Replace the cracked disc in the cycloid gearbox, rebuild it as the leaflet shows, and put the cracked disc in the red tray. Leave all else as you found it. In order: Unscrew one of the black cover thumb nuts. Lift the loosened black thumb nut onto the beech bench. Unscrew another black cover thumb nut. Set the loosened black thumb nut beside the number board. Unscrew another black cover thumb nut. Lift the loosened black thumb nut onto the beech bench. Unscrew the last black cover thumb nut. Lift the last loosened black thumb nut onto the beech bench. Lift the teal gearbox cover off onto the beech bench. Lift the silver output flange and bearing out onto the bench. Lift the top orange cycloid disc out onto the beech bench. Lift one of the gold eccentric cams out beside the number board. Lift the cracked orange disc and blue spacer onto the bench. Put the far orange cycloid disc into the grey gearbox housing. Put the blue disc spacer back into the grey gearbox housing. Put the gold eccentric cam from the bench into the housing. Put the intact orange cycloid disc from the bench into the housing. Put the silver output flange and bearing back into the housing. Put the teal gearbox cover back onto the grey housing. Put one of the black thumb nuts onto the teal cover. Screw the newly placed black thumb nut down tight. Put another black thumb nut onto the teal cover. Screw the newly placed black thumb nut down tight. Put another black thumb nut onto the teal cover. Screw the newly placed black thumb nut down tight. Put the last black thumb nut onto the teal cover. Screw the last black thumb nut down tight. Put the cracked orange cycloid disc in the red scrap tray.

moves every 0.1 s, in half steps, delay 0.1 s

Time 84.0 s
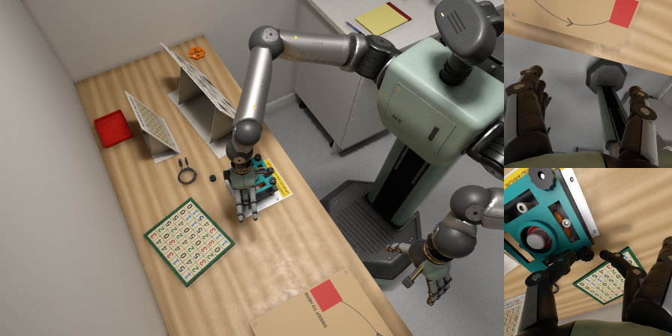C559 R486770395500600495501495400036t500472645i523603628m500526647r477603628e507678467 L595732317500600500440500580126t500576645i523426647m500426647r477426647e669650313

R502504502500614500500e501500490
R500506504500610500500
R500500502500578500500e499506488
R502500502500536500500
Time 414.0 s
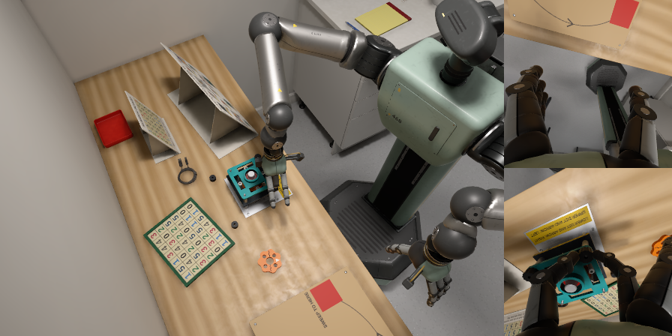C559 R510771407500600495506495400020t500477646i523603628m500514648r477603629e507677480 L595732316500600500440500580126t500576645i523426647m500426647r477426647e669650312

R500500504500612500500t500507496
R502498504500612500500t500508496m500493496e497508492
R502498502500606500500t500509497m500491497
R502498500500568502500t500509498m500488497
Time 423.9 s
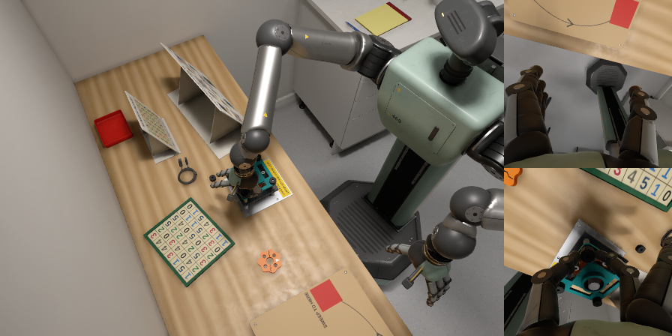C559 R486770395495600503408494539021t500480646i523603628m500518648r477603629e513666458 L595732317500600500440500580126t500576645i523426647m500426647r477426647e669649312

R500504502500508500500
R500504502500546500500e488532499
R500500502500590502500
R500500502500612500500
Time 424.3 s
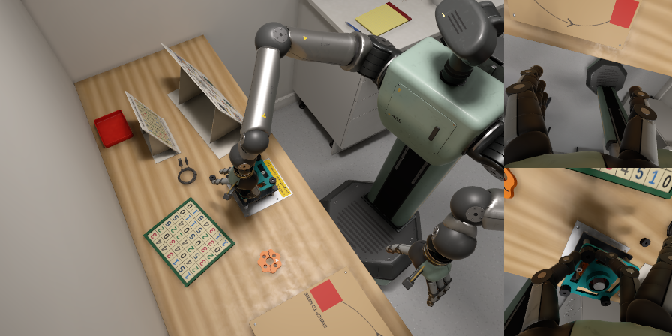C559 R486770395495600504419494559021t500480646i523603628m500518648r477603629e512669458 L595732317500600500440500580126t500576645i523426647m500426647r477426647e669650312

R498500502500614500500e495520487
R500502502500614500500
R500500502500614500500
R500500504500614500500e497510492
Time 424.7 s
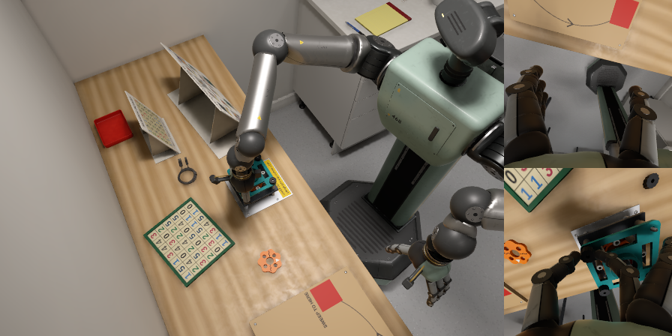C559 R486770395499600506491494599021t500480646i523603628m500518648r477603629e510674458 L595732316500600500440500580126t500576645i523426647m500426647r477426647e669650312

R500500504500614500500e501500492
R500500504502612500500
R500500504500614500500e498506502
R500500504500616500500
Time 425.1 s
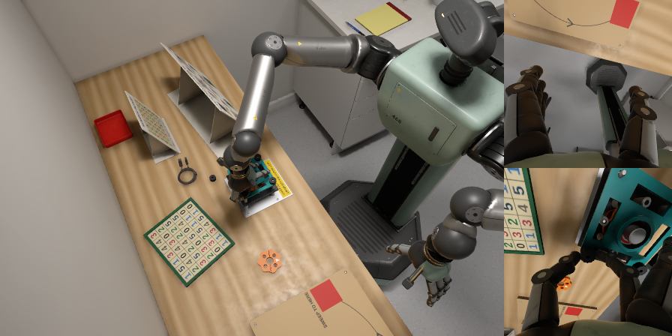C559 R486770395503600505569495573021t500480646i523603628m500518648r477603629e509676458 L595732316500600500440500580126t500576645i523426647m500426647r477426647e669650312

R500500504500616500500e497502508
R500500504500614500500
R502500504500612500500e497504514
R502500504500616500500
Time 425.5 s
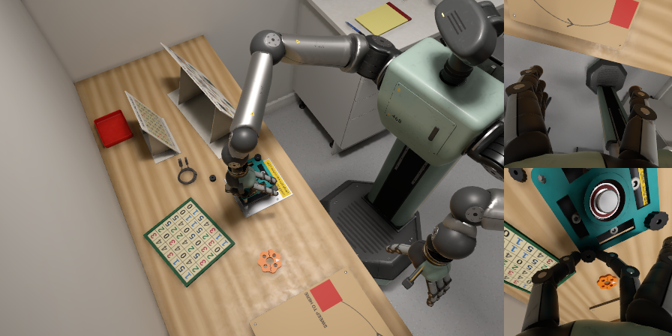C559 R486771395505600501600495495021t500480645i523603628m500519648r477603629e508677461 L595732317500600500440500580126t500576645i523426647m500426647r477426647e669649312

R502498502500612500500e495512514
R502500502500614500500e495510512
R502500502500614500500e497504510
R502500502500614500500
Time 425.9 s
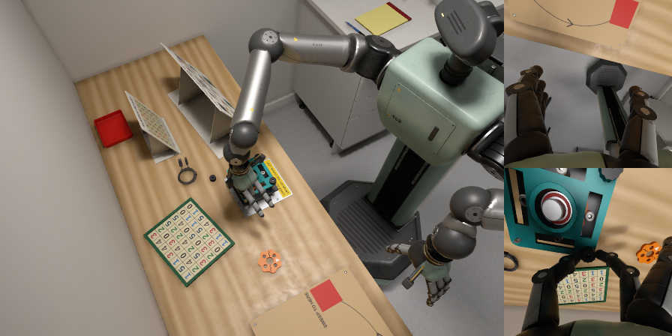C559 R486771395503600497563496422021t500480645i523603628m500519648r477603629e507679465 L595732317500600500440500580126t500576645i523426647m500426647r477426647e669650312

R502498502500616500500e500502504
R502500502500614500500e500500500
R502500500500612500500e503492494
R500500500500616500500
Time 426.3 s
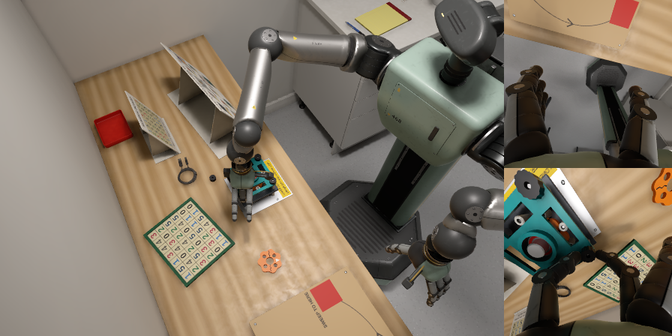C559 R486771395499600496482496402021t500480645i523603628m500519648r477603629e507679467 L595732317500600500440500580126t500576645i523426647m500426647r477426647e669650312

R500498500500616500500e503494488
R500500502500614500500e503494486
R500500502500608502500
R500500502500568502500
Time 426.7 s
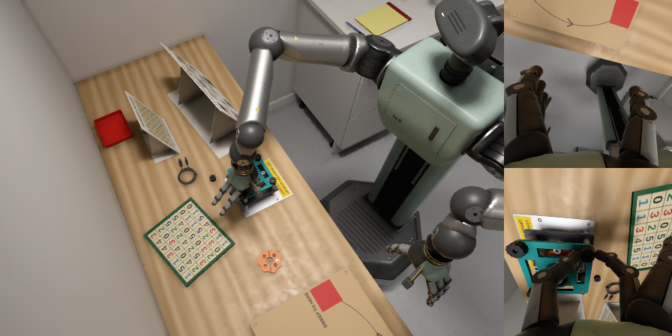C559 R486771395495600498414495448021t500479646i523603628m500518648r477603629e507678465 L595732317500600500440500580126t500576645i523426647m500426647r477426647e669649312

hold
hold
hold
Rt500502500m500498500
R500500502500492500500t500501500m500499500
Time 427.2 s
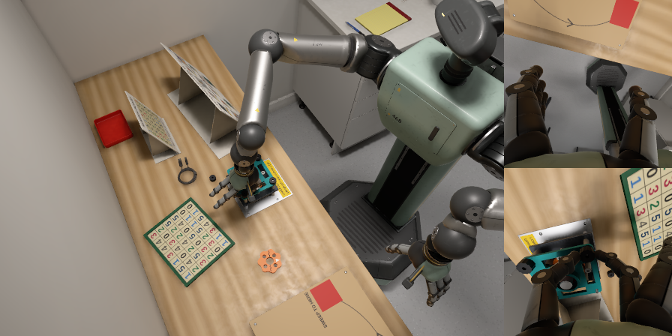C559 R486771395494600499406494466021t500479646i523603628m500517648r477603629e507679465 L595732317500600500440500580126t500576645i523426647m500426647r477426647e669649312

R500498502500452500500t500499500m500501500
R498496500500408500500e506482501
R498494500500384500500t500499500m500502500
R500492500500380500500t500499500m500502500
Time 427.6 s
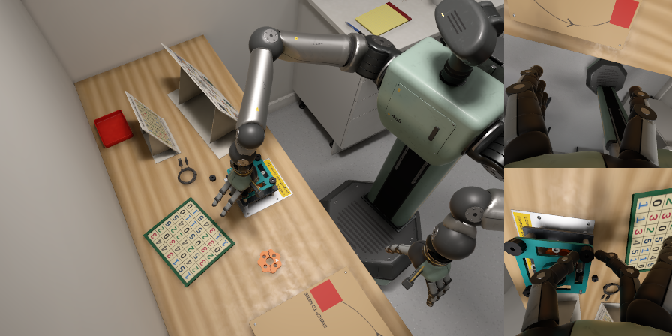C559 R485770395495600497430495429024t500477646i523603628m500518648r477603629e507678465 L595732317500600500440500580126t500576645i523426647m500426647r477426647e669650312

R504494500500378498500t500496499m500505499e509478495
R504496500498382498500t500492499m500508499
R504498502500382500500t500493499e509478487
R504498502500382500500t500497499i500499501m500504499
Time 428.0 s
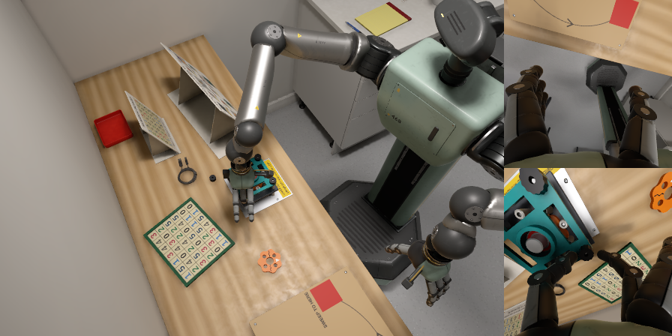C559 R486770395500600495512495401034t500472646i523603628m500524647r477603629e509673465 L595732317500600500440500580126t500576645i523426647m500426647r477426647e669650312

R504498502500382500500t500501500e514474475
R504500502500380500500t500502500
R504498502500384500500e510486477
R504498504500386500500e504500480
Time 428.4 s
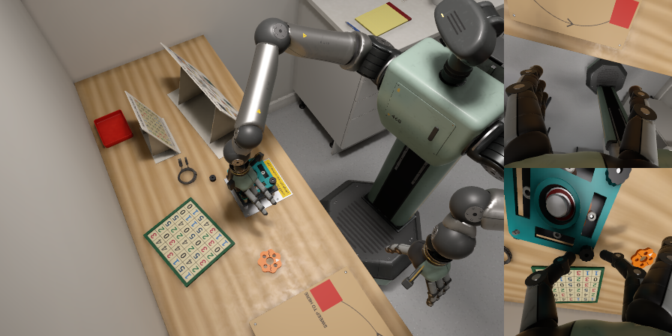C559 R486770395504600498584496446037t500471645i523603629m500526646r477603629e512668461 L595732317500600500440500580126t500576645i523426647m500426647r477426647e669650312

R502498504498388500500e497512486
R502498504500386500500e495518487
R500498504500386500500e495518486
R502500502500382500500e500510482
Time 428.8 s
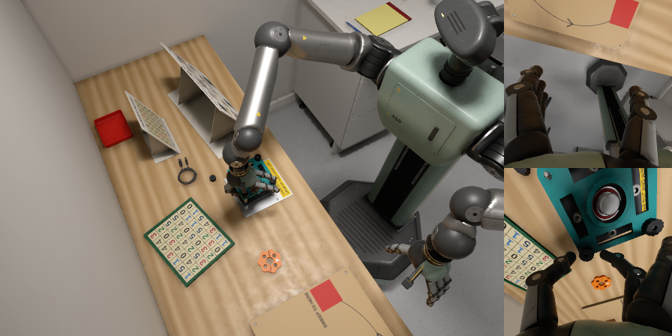C559 R486769396504600502596495526037t500472645i523602629m500526646r477603629e512669459 L595732317500600500440500580126t500576645i523426647m500426647r477426647e669650312

R500498502500382500500e501504484
R502498504500382500500e501504488
R502498504500384500500
R500500504500382500500e503500492
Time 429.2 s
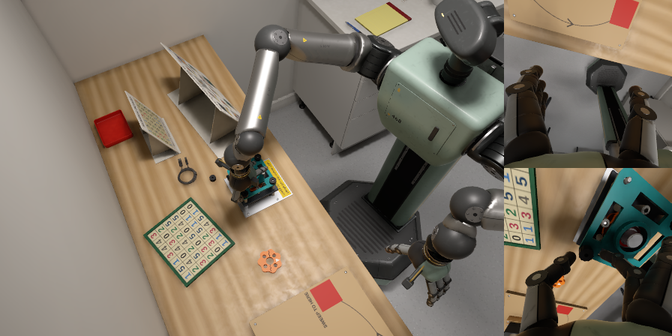C559 R486769396502600506541494591037t500472645i523602629m500526646r477603629e512670457 L595732317500600500440500580126t500576645i523426647m500426647r477426647e669649312

R500498500498382500500e496510500
R498500502500382500500
R498500502500382500500e498502502
R500500500500384500500
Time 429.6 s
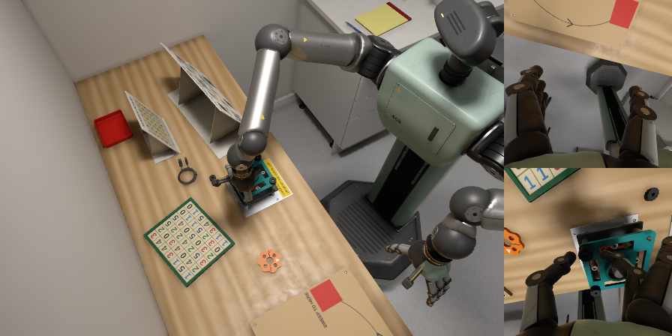C559 R485770396497600506456493589037t500472645i523602629m500526646r477603629e512669457 L595732317500600500440500580126t500576645i523426647m500426647r477426647e669650312

R502502500498382500500
R500504500498386500500
R502502502500424500500
R502500502500470500500
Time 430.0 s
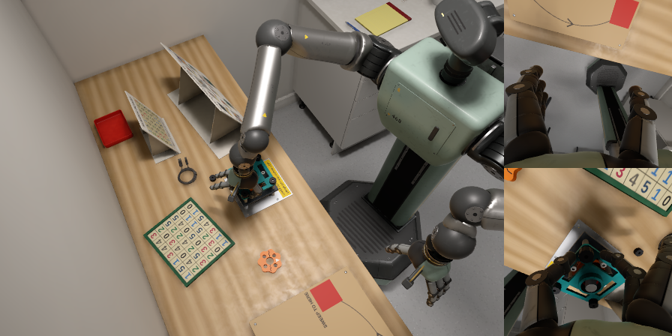C559 R485771395495600502404494527037t500472645i523602629m500526646r477603629e513667458 L595732317500600500440500580126t500576645i523426647m500426647r477426647e669649312

hold
R500498502500500500500
hold
R502498502t500505500i500501499m500495501
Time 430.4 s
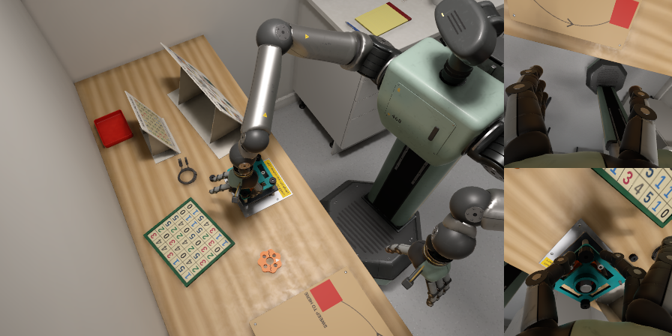C559 R485770395495600502402494521037t500472645i523602629m500526646r477603629e513666458 L595732317500600500440500580126t500576645i523426647m500426647r477426647e669649312

Rt500507500m500488501
Rm500488500
hold
Rt500504499m500495499
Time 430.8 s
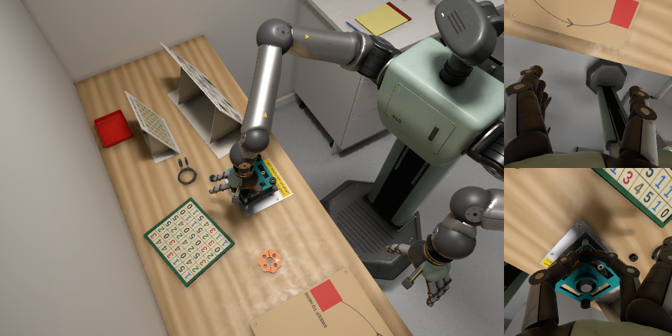C559 R485770395495600502402494521022t500477645i523603628m500517647r477603629e513666458 L595732317500600500440500580126t500576645i523426647m500426647r477426647e669649312

Rt500505499m500494499
Rt500507498m500491498
Rt500508498m500488497
Rt500509497m500486496
Rt500510497m500484495
Rt500511496m500483493
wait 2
